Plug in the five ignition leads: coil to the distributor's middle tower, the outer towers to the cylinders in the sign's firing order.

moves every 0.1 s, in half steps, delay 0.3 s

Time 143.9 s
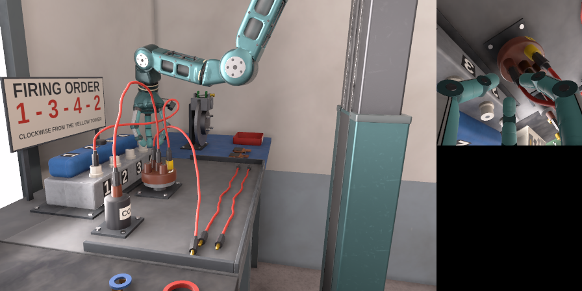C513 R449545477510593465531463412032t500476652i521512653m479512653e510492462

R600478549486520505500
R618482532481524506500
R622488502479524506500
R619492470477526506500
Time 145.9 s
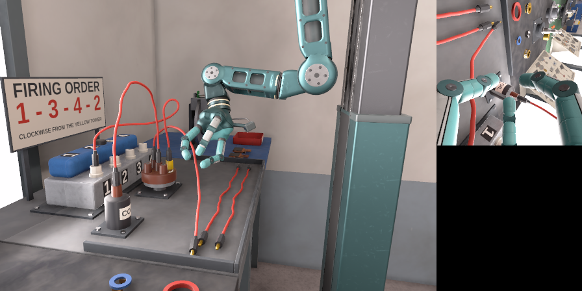C513 R487546421464555424430431483032t500476652i521512653m479512653e559498446

R481518462496540453500
R485514467496540453500
R488510471496540453500
R492508473498540454500
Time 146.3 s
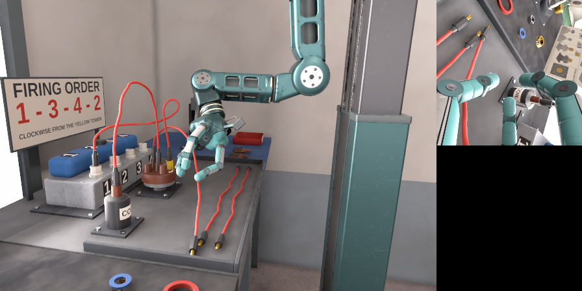C513 R484551412463564433410458509032t500476652i521512653m479512653e553499449

R496506476496540453500
R498504478496542455500
R500502480494542455500
R504502482494540455500
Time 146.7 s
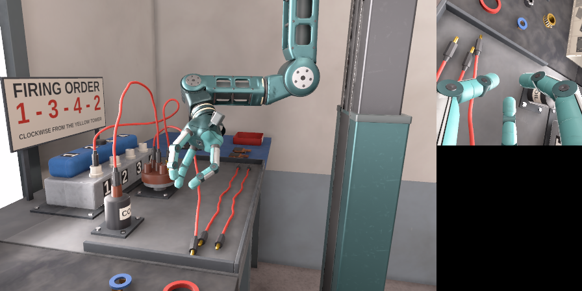C513 R482554406469575442408490537032t500476652i521512653m479512653e548500450

R505502484494540455500
R507502487492540455500
R509502487490542455500
R513506487490542455500
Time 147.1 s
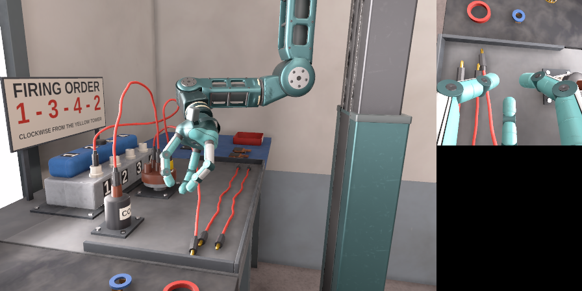C513 R482554401478582447425520563032t500476652i521512653m479512653e546500450

R517510487490542455500
R517514489492542457500
R513512493493530467500
R506506497495514486500
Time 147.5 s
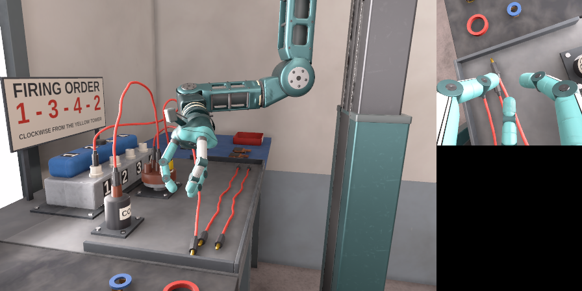C513 R485555398490584447458545579032t500476652i521512653m479512653e547500450

R502502500
hold
hold
R502506498501508494500
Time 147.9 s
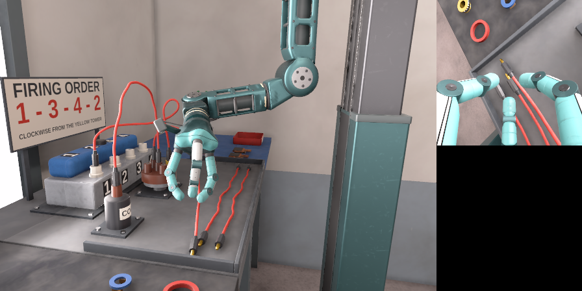C513 R487557397496583444482554582032t500476652i521512653m479512653e549500450

R510518495498520482500
R515528493496522478500
R511530493498516482500
R506522495499510490500
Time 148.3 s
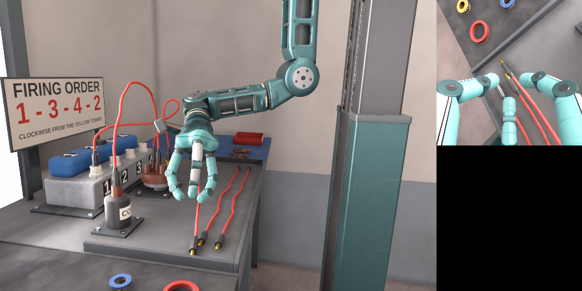C513 R488558397496583444487555583032t500476652i521512653m479512653e550500450

R502510496
hold
R500500500
hold
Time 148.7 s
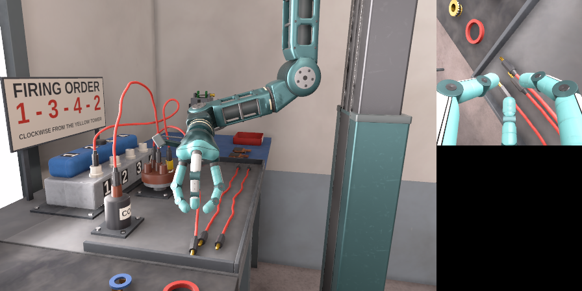C513 R490563396500582443502557582032t500476652i521512653m479512653e550500450

R501508494500504500500
R502518482498510500500
R502526472496514500500
R503530470496516502500
R502532472498512502500
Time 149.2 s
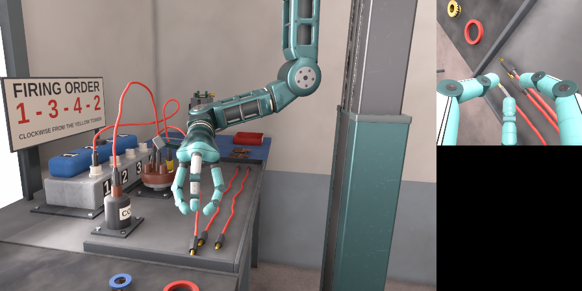C513 R490565394498582443504557582032t500476652i521512653m479512653e551500451

R500534474500506500500
R496530478
R495522486m501499500
R499514492t500506500i495497500m505497500
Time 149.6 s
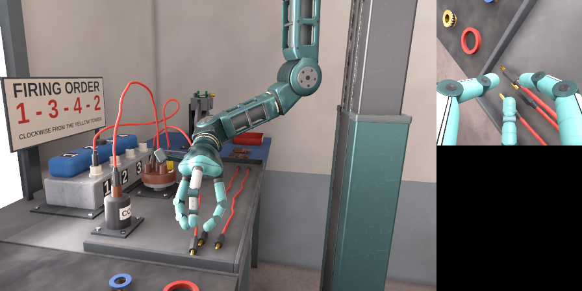C513 R490571388493581442511559580032t500476652i521512653m479512653e549500451

R500508498t500510500
R500504500t500505500i495497500m505497500
R500502500t500505500i499500500m501499500
R500502500t500501499i495497498m505497498
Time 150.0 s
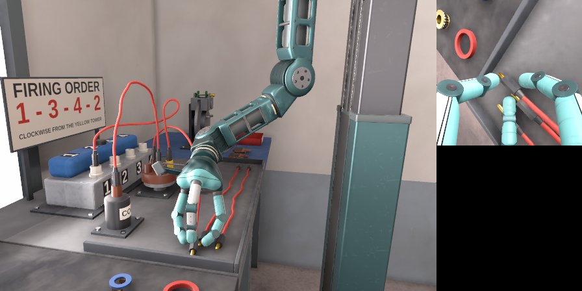C513 R490576385493581442512558580026t500479652i519511653m481511653e546500450

R500504500t500505497i491495495m509495495
R498504500t500507496i487492493m513492493
R500504500
Rm511494494
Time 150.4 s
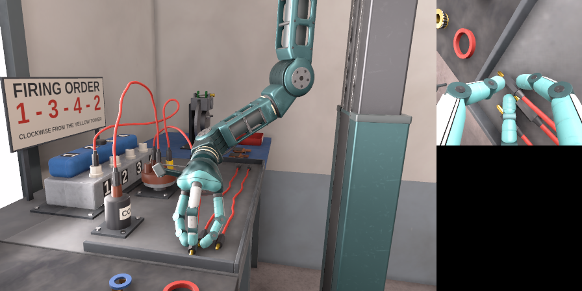C513 R490576386493581442512559580019t500485652i516509653m484510653e546500450

Ri490494495
R502498500
R500490500
R500476500
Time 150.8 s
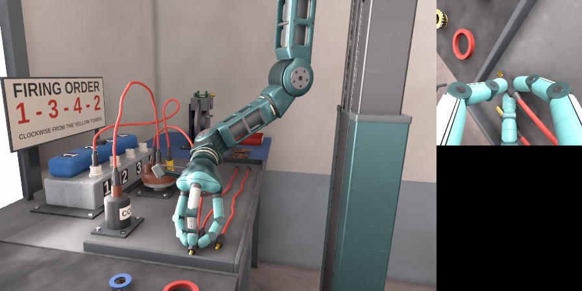C513 R489576385493581442512559580012t500488650i513508651m486508651e545500450

R500462500
R500468500
R500484500
hold
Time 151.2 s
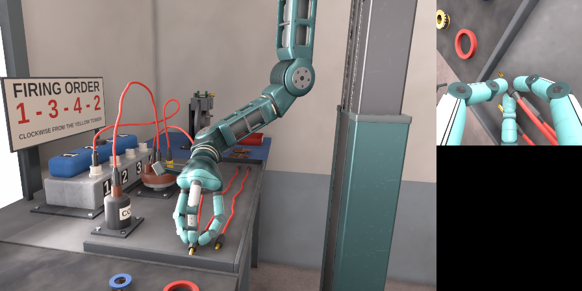C513 R489573386493581442512558580012t500489650i513508651m486508651e548500451

hold
R500498502500500502500
R499486512501496508500i489494495m511494495
R500474524505492514500i489494495
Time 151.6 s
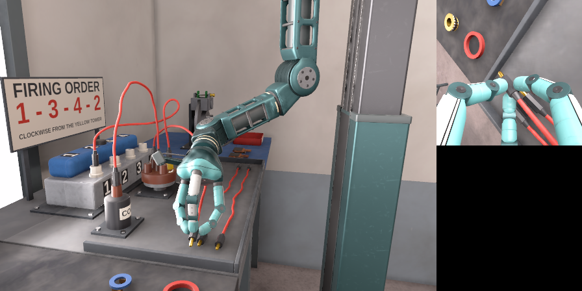C513 R490570386493581442512558580012t500489650i513508651m486508651e549500452

R501476536508486521500
R502484544512480527500m512494494
R502492548514478529500m512494494
R500498548514478527500i489495494m512494494
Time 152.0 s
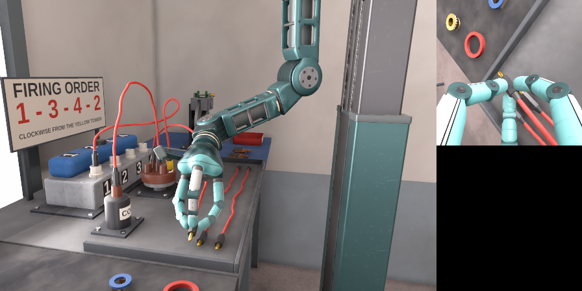C513 R489566389489582443504557582012t500489650i513508651m486508652e553499452

R502502546514476525500m512494494
R502502546516474527500i489495494m512494494
R502504546516474527500i489495494m512494494
R500506546514476525500i489495494m512494493
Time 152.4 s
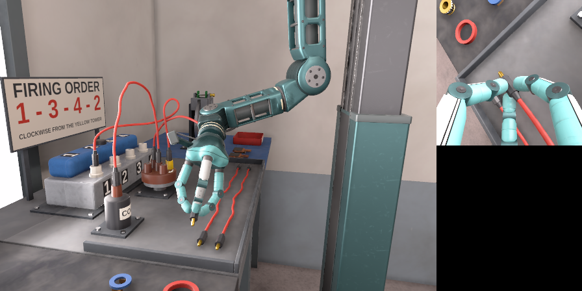C513 R489565399481583448480548585012t500489650i513508651m486508652e557499451

R500506548514476525500t500502499i489495494m512494493
R498506550514476525500i489495494m512494493
R498506552516476525500i489495494m512495494
R497506554516476525500i489495494m512495494
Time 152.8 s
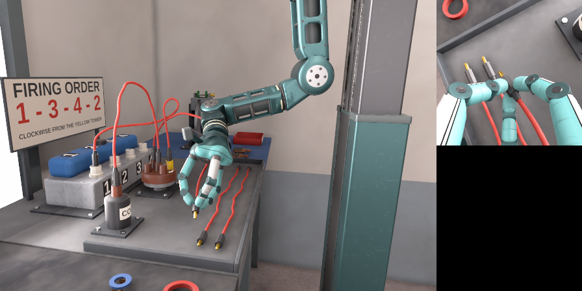C513 R489566409473584453456533584012t500489650i513508651m486508652e558499449

R497504556516476527500i489495494m512495494
R495504558516476527500i489495494m512495494
R497504560516476525500i489495494m512495494
R495504562516476525500i489495494m512495494
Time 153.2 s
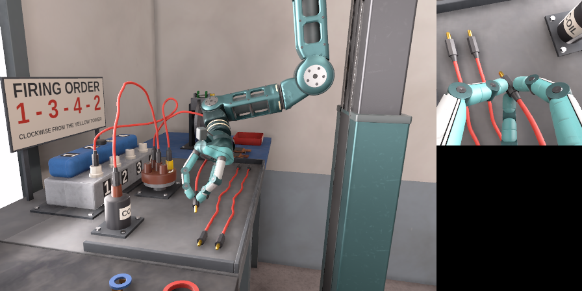C513 R489567421465582456437514576012t500489650i513508651m486508652e558499446

R497502564516476525500i489495494m512495494
R497502564518476526500i489495494m512495494
R497502564518474526500i489495494m512495494
R499502564516474523500i489496494m512495494
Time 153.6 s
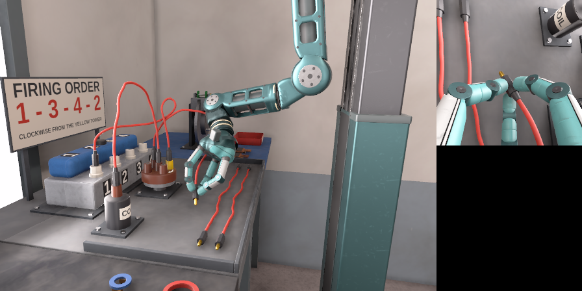C513 R488568433456579457424493564012t500489650i513508651m486508652e556499443

R501500564514472523500i489496494m512495493
R499500564514470521500i489496494m512495493
R499500564512470519500i489496495m512495494
R499500564512468519500i489496495m512495494
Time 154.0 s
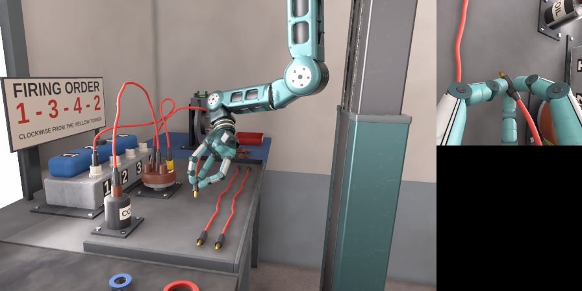C513 R487568447450575457417472547012t500489650i513508651m486508652e551499443

R497498564510466519500i489496495m512495494
R495496562511466517500i488496494m513495494
R491494561509466517500i488496494m513495494
R489494561509466515500i488496495m513495494
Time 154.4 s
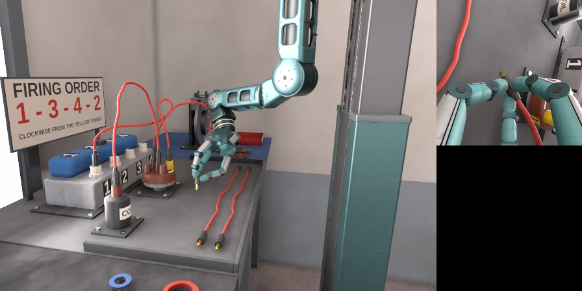C513 R487568461449571452414456525012t500489650i513508651m486508651e544500449

R485492559509466515500i488496495m513495494
R479488556507464515500i488496495m513495494
R473484556507464515500i488496494m513495493
R467482553507464513500i488496494m513495494
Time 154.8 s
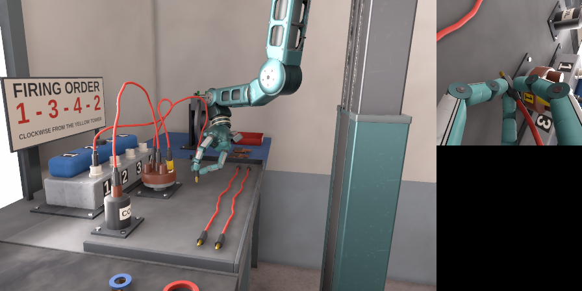C513 R485567474454569444417445500012t500489650i513508651m486508652e536499458

R462478549507464513500i488496494m513495494
R456476544507464513500i488496494m513495494
R449472538507464513500t500501500i488496494m513495493
R441470531507466513500i488496494m513495493
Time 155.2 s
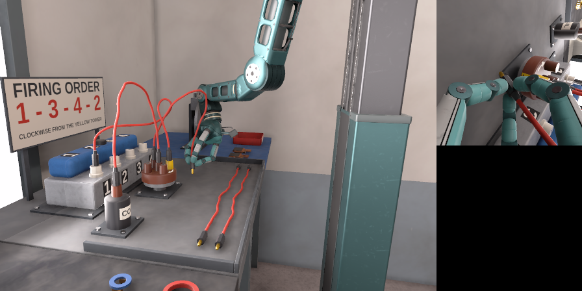C513 R480563485463567435426437477012t500489650i513508651m486508652e527496470

R436468523507466513500i488496494m513495493
R433466512507464513500i488496493m513495493
R430466502509464513500i488496493m513495493
R430466492509466513500i488496494m513496493
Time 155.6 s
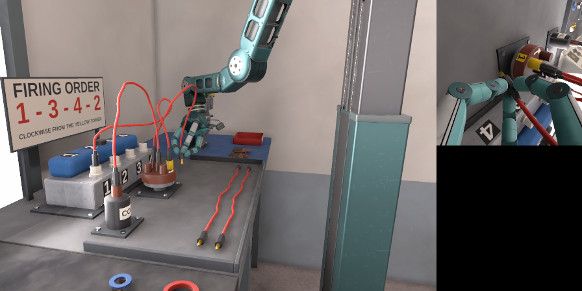C513 R469557492474567430441432456012t500489650i513508651m486508652e515490479

R431468482509466511500i488496494m513496493
R434468474511464511500i488496494m513496493
R436472469511464511500i488496494m513496494
R443476461511466511500i488496494m513496494
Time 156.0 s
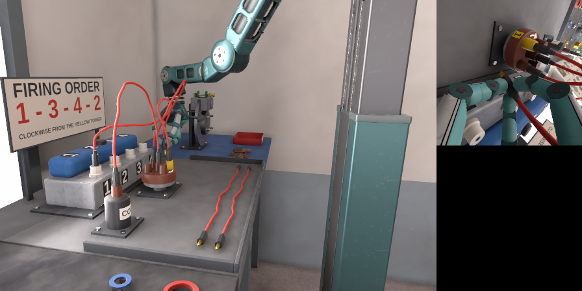C513 R455550492487569429461431439012t500489650i513508651m486508651e503483481

R448478455511466511500i488496494m513496494
R454480454509466509500i488496494m513495493
R470488469505478506500i488496494m513495493
Ri488497494m513495493
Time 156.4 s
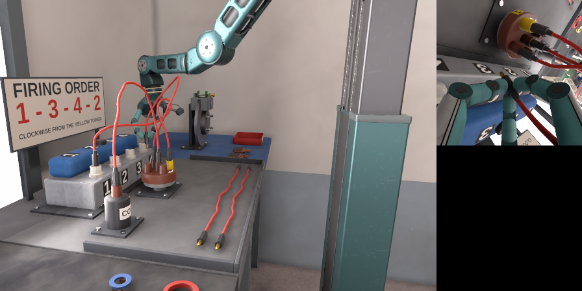C513 R442545485500574433484434427012t500489650i513508651m486508651e495480477

Ri488497494m513496493
Ri488497494m513496493
Ri488497494m513496494
Ri488497494m513496494
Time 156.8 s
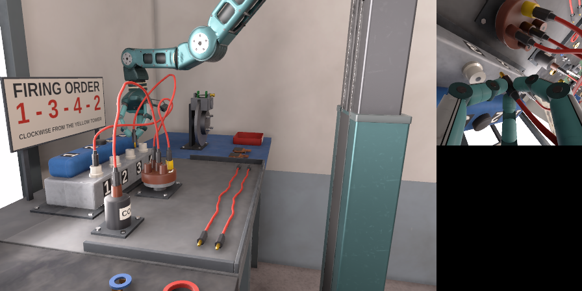C513 R437543480506577436497436423012t500489650i513508651m486508651e492478474

R489496485502492502500i487497494m513496494
R471490463506478504500i487497494m514495493
R459484442509468509500i487497494m514495493
R454486430509464511500i487497494m513496493
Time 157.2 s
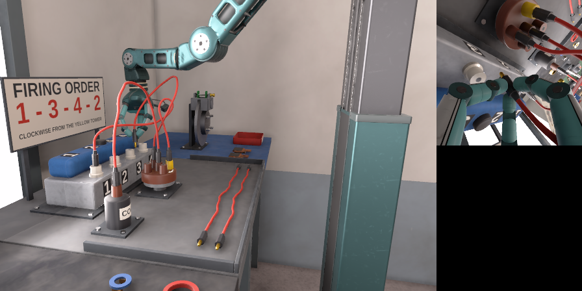C513 R437543480506577436497436423012t500489650i513508651m486508651e492478474

R462494433505468508500i488497494m513496493
R476504450503480506500i487497494m513496493
R490508471502490504500i487497494m513496494
R497504490i487497494m513496494
